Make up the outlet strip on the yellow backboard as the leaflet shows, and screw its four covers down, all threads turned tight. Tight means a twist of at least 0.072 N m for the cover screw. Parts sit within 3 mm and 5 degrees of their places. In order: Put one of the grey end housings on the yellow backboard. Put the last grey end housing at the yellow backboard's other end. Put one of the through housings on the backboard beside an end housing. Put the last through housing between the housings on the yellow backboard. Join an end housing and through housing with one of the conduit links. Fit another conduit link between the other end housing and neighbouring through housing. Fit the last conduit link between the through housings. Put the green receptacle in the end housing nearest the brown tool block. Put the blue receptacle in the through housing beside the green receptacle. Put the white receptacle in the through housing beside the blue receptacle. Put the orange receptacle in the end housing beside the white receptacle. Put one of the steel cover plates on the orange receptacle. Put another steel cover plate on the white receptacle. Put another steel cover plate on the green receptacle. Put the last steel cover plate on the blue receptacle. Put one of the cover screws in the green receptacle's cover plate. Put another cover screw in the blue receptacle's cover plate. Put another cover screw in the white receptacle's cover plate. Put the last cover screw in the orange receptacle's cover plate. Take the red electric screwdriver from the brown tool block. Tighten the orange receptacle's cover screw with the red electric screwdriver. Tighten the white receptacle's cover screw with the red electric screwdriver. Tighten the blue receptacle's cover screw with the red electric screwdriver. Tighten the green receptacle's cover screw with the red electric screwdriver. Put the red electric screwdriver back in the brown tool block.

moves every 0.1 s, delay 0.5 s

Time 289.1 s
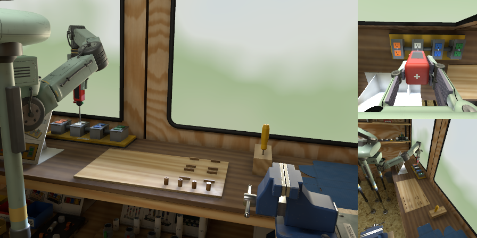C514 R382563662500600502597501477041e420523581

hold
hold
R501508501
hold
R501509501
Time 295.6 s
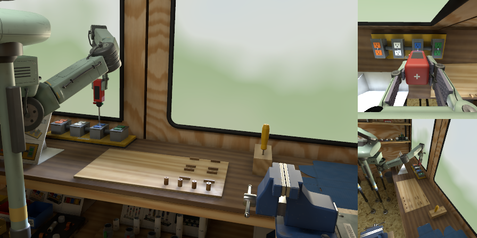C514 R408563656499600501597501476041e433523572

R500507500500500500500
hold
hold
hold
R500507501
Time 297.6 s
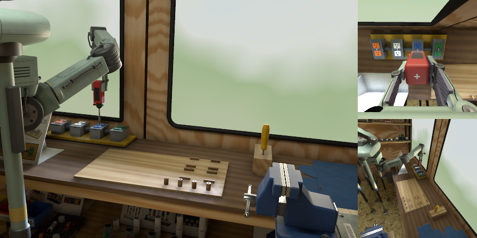C514 R408564656500600501597501476041e434523571

hold
hold
R500508501
hold
hold
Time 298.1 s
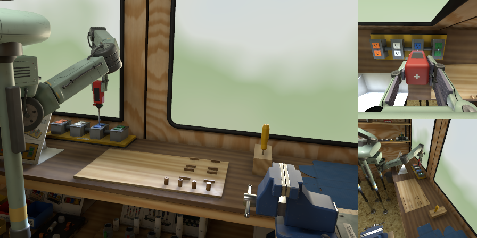C514 R408564656500600502597501476041e434523571

hold
R501508501
hold
hold
R500508501
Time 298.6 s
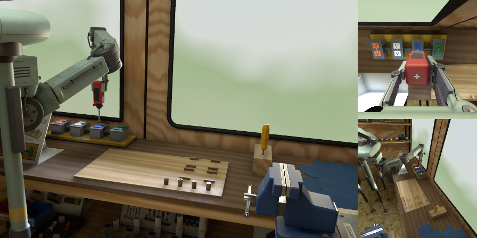C514 R408564656500600502597501476041e434523571

hold
hold
hold
hold
hold
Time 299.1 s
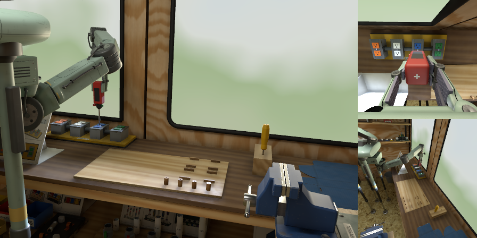C514 R408564656500600501597500477041e434523571

R501504501
R501501501500501500500
R501500500500499500500
R501500500500498500500
R500498500500498500500
R500497500
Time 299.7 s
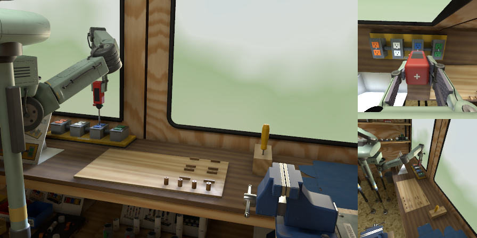C514 R407564656500600501598500478041e434523571

R500494500
R500491500
hold
hold
R500499500
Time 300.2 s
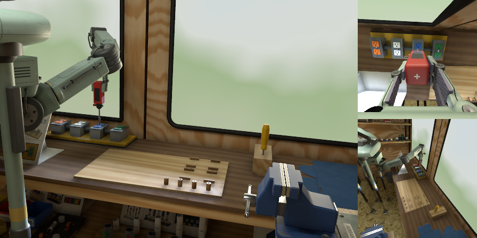C514 R408564656500600501598501480041e434523572

hold
hold
hold
R502494499
R507489498
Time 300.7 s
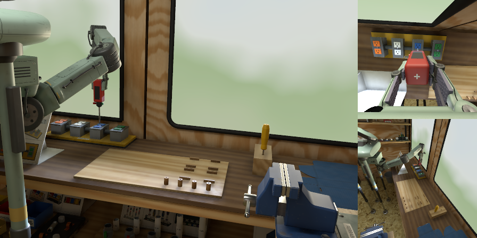C514 R408562656500600501598500481041e433522572

R521490495500501500500
R535494492500502500500
R545497490500502500500
R546498490499502500500
R537500492499502500500
R526502495
R513504497
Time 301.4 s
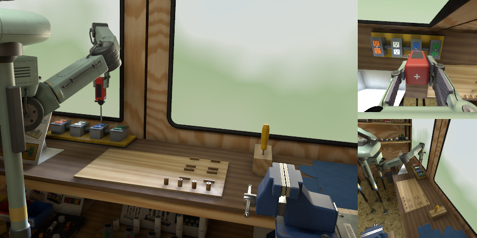C514 R412559655500600501598500480041e434521570

R504505499
R500504500
R500502500500501500500
hold
hold
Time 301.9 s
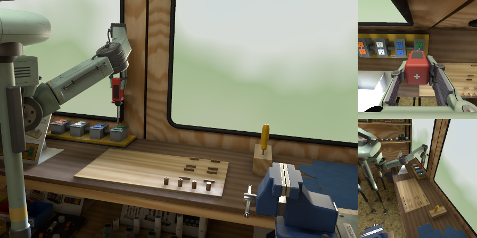C514 R432559650499600500597501477041e441522563

hold
hold
hold
hold
hold
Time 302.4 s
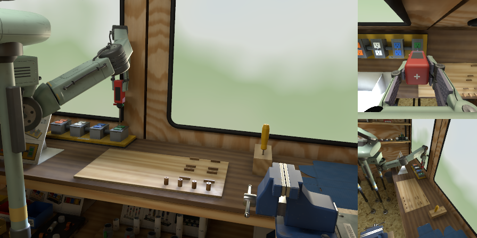C514 R433561650500600500597500476041e442523563

hold
R500501499501500500500
R500503499
R500504499
R499503500
R500503500
R500504500
R500506500500500501500
R500507500
R500508500
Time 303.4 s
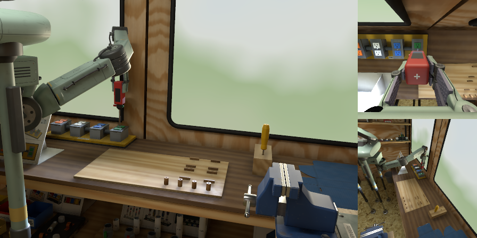C514 R433563650500600501597501476041e443524562

hold
hold
hold
R500508501
hold
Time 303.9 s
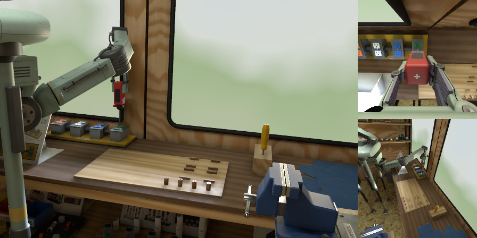C514 R433563650500600502597501476041e444524562

R500509501
hold
hold
hold
hold
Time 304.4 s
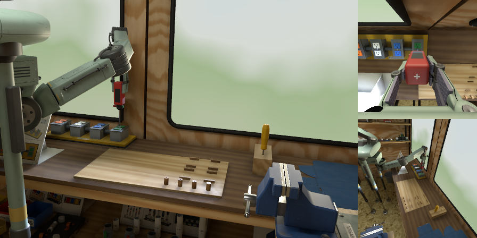C514 R433563650500600502597501476041e444524562

hold
hold
R500509500
hold
hold
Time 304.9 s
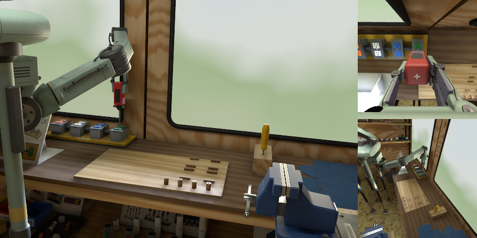C514 R433563650500600502597501476041e444524562

hold
hold
hold
R501509501
hold
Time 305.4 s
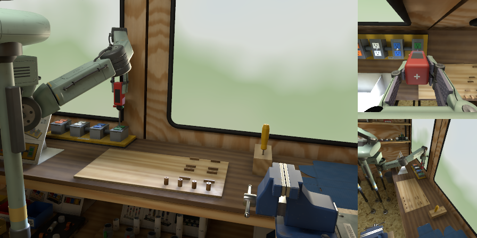C514 R433564650500600502597501476041e444524562

hold
hold
hold
hold
R500509500
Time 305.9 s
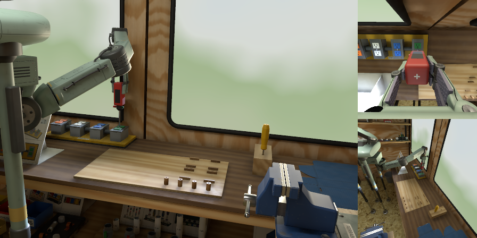C514 R433564650500600502597501476041e444524562

hold
hold
hold
hold
hold
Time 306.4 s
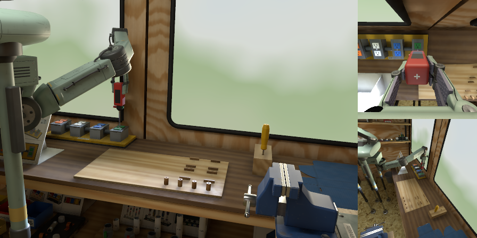C514 R433564650500600502597501476041e444524561

hold
hold
hold
hold
hold
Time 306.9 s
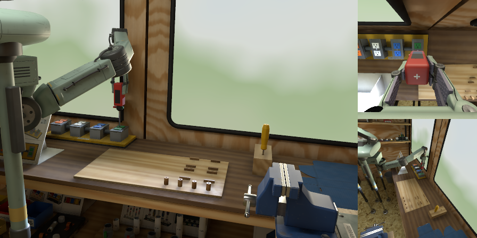C514 R433564650500600502597501477041e444524561

hold
hold
hold
R501504501500502501500
R501501501500501501500
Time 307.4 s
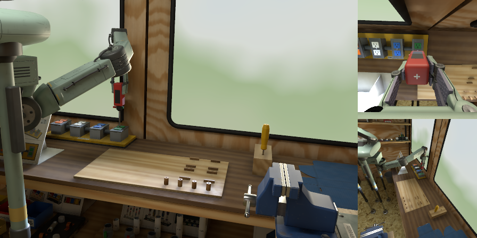C514 R433564650500600502598500478041e444524562

R501500500500499501500
R500500500500498500500
R500498500500498500500
R500496500
R500494500
R499492500
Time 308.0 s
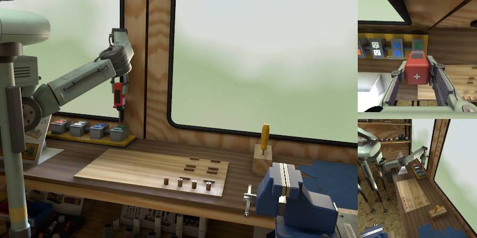C514 R433564650499600502598501478041e444525562

R499494500
hold
hold
hold
hold
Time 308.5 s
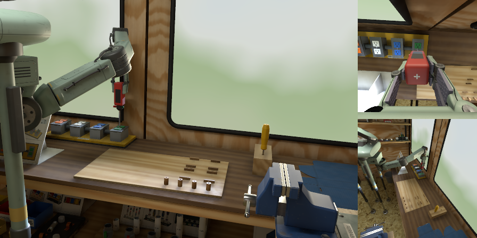C514 R433563650499600501598501481041e443524562

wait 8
R502494499
R505490498
R514490494
R524495490
R535498487500501500500
R541499484
R544499483500502500500
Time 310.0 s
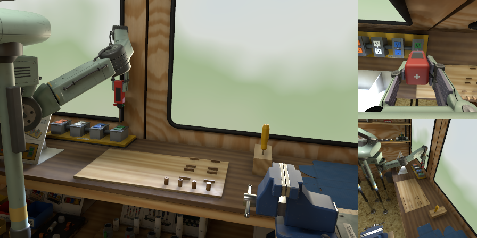C514 R434560650499600502598501481041e443523562

R542499483
R538499485
R532499488499501500500
R522499491
R513499495
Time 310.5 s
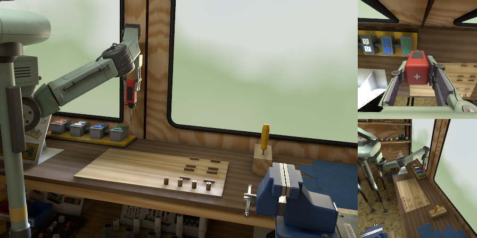C514 R452559642499600502598501479041e449523554

R506498498
hold
hold
hold
R500499499 B501497500
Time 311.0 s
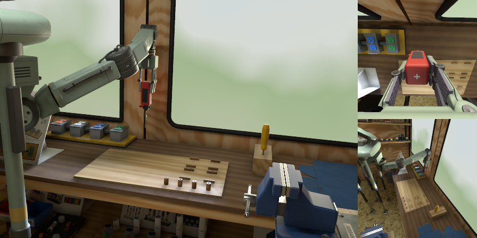C514 R467559635499600501597501478041e452524550

B502493500
B504489500
B505485500
B506480500
R500499500 B508476500
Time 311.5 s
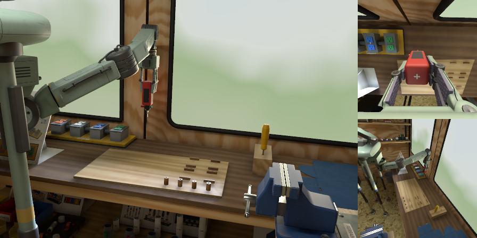C514 R468559635499600501597501478041e452524550

B509472500
B510469501
B511466501
B512464500
B512461500
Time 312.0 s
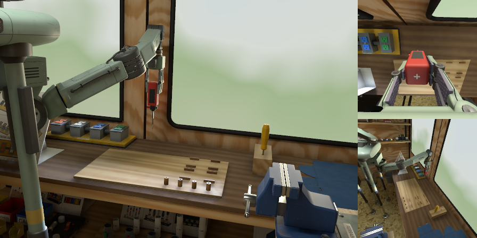C514 R476559633499600501597501478041e458524548

B513459501
B514458501
B515456500
B514457500
B514456500
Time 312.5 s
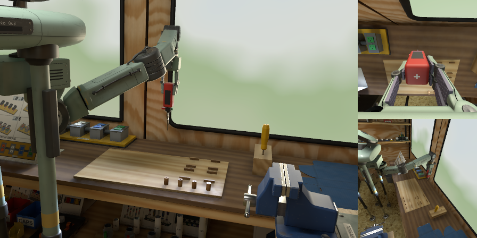C514 R496559629499600501597501478041e480524543

B513457501
B513458501
B513460500
B513462500
B512465501
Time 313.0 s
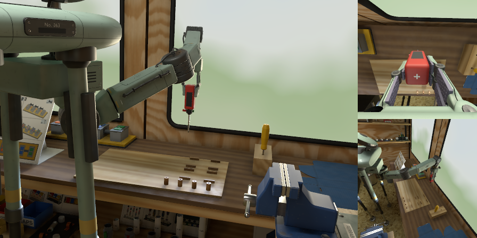C514 R520559623499600501598501478041e504524538

B511467501
B510469500
B508473500
B507477500
B506482500
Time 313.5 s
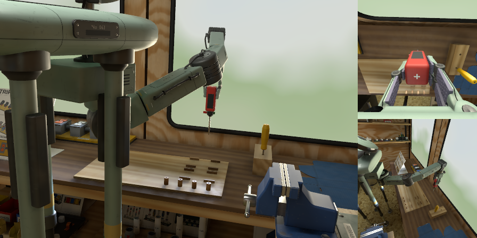C514 R542559618499600501598501478041e526524533

B505486500
B503490500
B502494500
hold
hold
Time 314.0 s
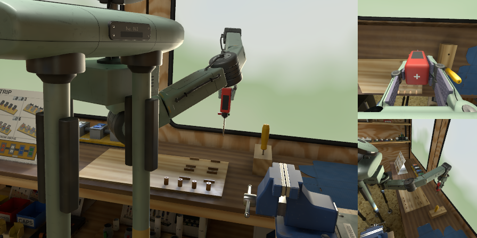C514 R556559615499600501598501478041e540524529

hold
hold
hold
R508499497
R517499493
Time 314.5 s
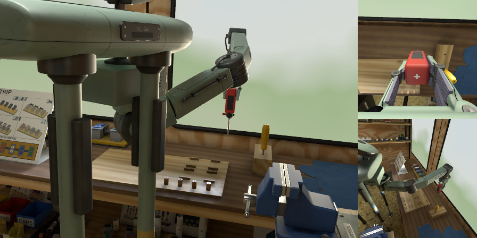C514 R559559614499600501598501478041e543524529

R531500487500501500500
R542500483
R549500480500502500500
R549501481
R546501482500501499500
R541501484
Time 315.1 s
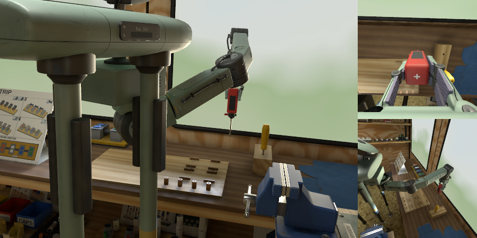C514 R564559612499600501598501478041e544525527

R528504489
R516507493500501499500
R507507497
R502505499
R500502500
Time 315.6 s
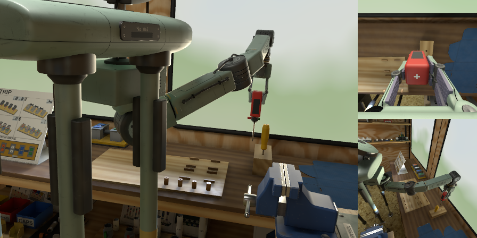C514 R589560601499600501597501476041e545528528

hold
R499499500
hold
hold
R500499500
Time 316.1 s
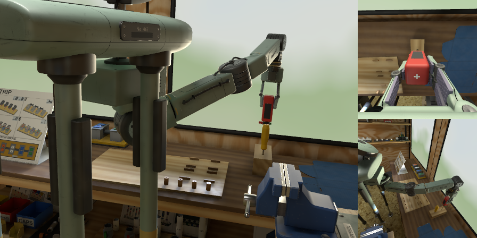C514 R596564598500600501597501475041e546529527

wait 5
R499501499
R499503499499500501500
R500505499
R500506500
R500506499
R499505499
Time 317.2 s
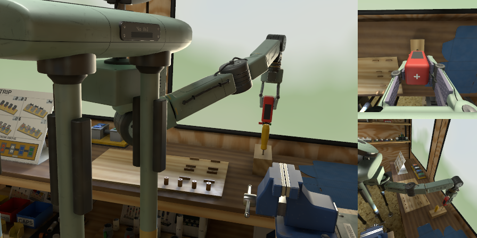C514 R595564599500600501597501475041e547530527

hold
R500500500
hold
hold
R500505500
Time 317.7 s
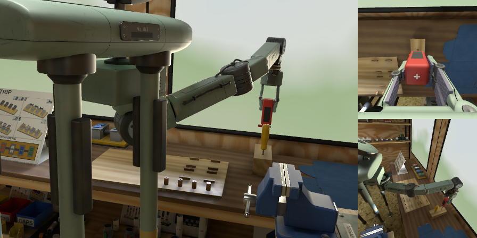C514 R595567598499600500597501475041e548531526

R500513500
R500520500
R500521500
R500519499
R500515499
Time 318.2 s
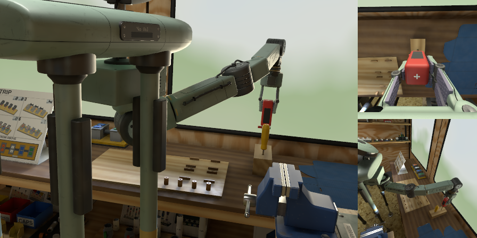C514 R595569598499600500597501475041e548532525

R500509500
R500505500
hold
hold
hold
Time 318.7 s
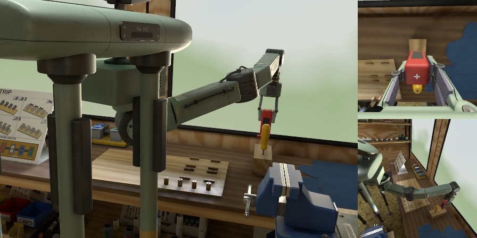C514 R595579598499600500597501475041e551536522

hold
hold
R500500500500500500516
hold
hold
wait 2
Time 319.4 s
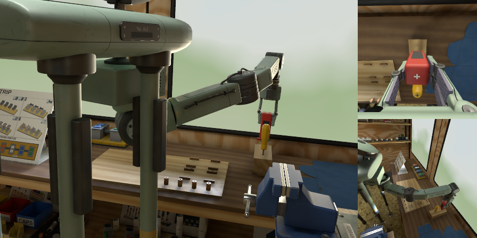C514 R595581598499600500597501475041e552537521

hold
R500496500
R500489500
R499477500
R500464500
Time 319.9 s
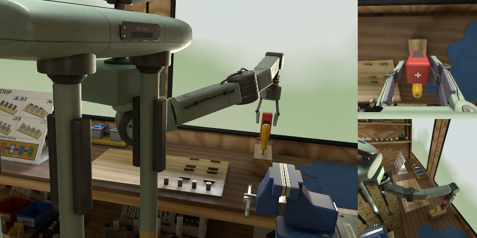C514 R595581598499600500597501475058e552537521

R500457500
R499458500
R499468500
R500478501
R501489500
hold
